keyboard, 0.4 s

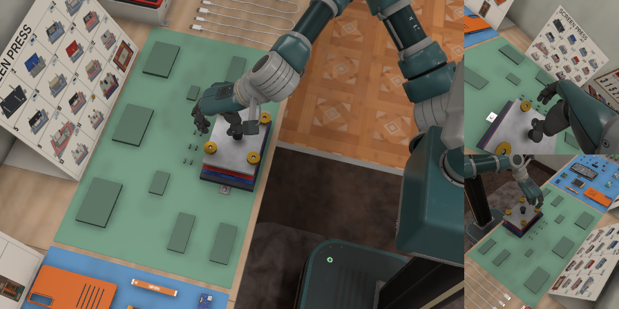R -12 908 579, 1 100 1, -97 1 25, 38, tips 15 20 124, 24 72 125, 6 73 125, -10 40 64, -22 40 57. Base. Camera 1051, 2 87 49, 100 -2 0

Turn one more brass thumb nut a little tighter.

> d66 r3 w42 q24 x1 thumb 0 1 0 ring 0 0 1 little 1 -1 2
